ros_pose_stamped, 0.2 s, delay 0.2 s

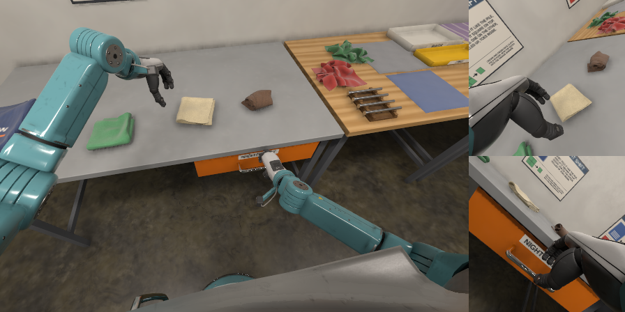R 485 -196 778, 43 0 -90, 90 0 43, 34, tips 15 22 125, 21 71 125, 4 71 125. L 655 85 1011, 3 -16 -99, -96 28 -8, 60, tips 15 -10 124, 21 -84 126, 4 -84 126. Base. Head -12 54. Camera 128 -15 1386, 57 -12 -81, -20 -98 0
right_pose: {position: {x: 0.4853, y: -0.1957, z: 0.7779}, orientation: {x: 0.690, y: 0.689, z: 0.157, w: 0.155}}
right_gripper: {position: 0.0337}
right_thumb: {thumb_x: 0.0151, thumb_y: 0.0224, thumb_z: 0.1246}
right_index: {index_x: 0.0209, index_y: 0.0711, index_z: 0.1253}
right_middle: {middle_x: 0.0042, middle_y: 0.0711, middle_z: 0.1253}
left_pose: {position: {x: 0.6552, y: 0.0845, z: 1.0113}, orientation: {x: 0.597, y: -0.798, z: 0.073, w: 0.034}}
left_gripper: {position: 0.0597}
left_thumb: {thumb_x: 0.0146, thumb_y: -0.0096, thumb_z: 0.1245}
left_index: {index_x: 0.0210, index_y: -0.0842, index_z: 0.1256}
left_middle: {middle_x: 0.0040, middle_y: -0.0842, middle_z: 0.1255}
base: {forward: 0.0000, left: 0.0000, turn_left: 0.000}
head: {pan: -0.202, tilt: 0.950}

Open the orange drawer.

right_pose: {position: {x: 0.4939, y: -0.1965, z: 0.7416}, orientation: {x: 0.692, y: 0.686, z: 0.158, w: 0.158}}
right_gripper: {position: 0.0341}
right_thumb: {thumb_x: 0.0147, thumb_y: 0.0219, thumb_z: 0.1242}
right_index: {index_x: 0.0209, index_y: 0.0713, index_z: 0.1254}
right_middle: {middle_x: 0.0043, middle_y: 0.0710, middle_z: 0.1254}
left_pose: {position: {x: 0.6554, y: 0.0846, z: 1.0111}, orientation: {x: 0.598, y: -0.798, z: 0.073, w: 0.034}}
left_gripper: {position: 0.0600}
left_thumb: {thumb_x: 0.0151, thumb_y: -0.0100, thumb_z: 0.1245}
left_index: {index_x: 0.0210, index_y: -0.0839, index_z: 0.1254}
left_middle: {middle_x: 0.0041, middle_y: -0.0837, middle_z: 0.1252}
head: {pan: -0.201, tilt: 0.949}
